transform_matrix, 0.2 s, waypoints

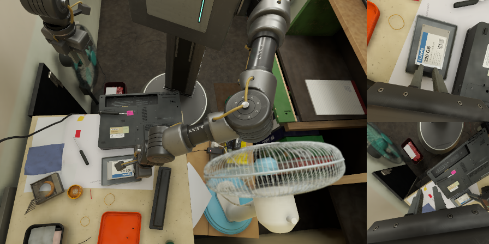R 372 -238 987, 0 0 -100, 0 100 0, 25. L 599 18 748, 16 -31 -94, -89 -45 0, 23. Base. Camera 681 157 1529, -38 -3 -92, -32 94 10
right matrix: -1.000 -0.002 -0.002 0.372 -0.002 1.000 -0.001 -0.238 0.002 -0.001 -1.000 0.987; gripper: 0.025
left matrix: 0.421 -0.894 0.156 0.599 -0.837 -0.449 -0.312 0.018 0.349 0.001 -0.937 0.748; gripper: 0.023
base: 0.000 0.000 0.000

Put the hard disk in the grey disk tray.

left matrix: 0.421 -0.894 0.156 0.599 -0.837 -0.449 -0.313 0.018 0.350 0.001 -0.937 0.745; gripper: 0.014
